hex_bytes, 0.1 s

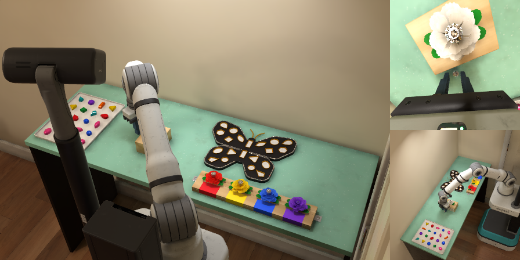R -280 1237 1423, 0 100 0, -71 0 -70, 27. Base. Camera 1267, -4 66 75, 100 5 0

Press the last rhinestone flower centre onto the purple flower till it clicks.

80380482C800800800C20800800800
